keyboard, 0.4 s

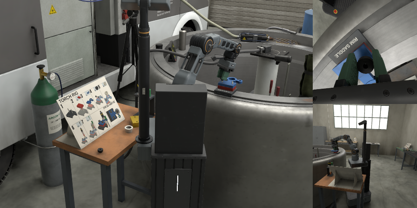R 403 816 2104, -29 94 -16, -50 0 87, 29. Base. Camera 1949, 1 43 90, 100 -1 0

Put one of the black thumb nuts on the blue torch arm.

> f7 x29
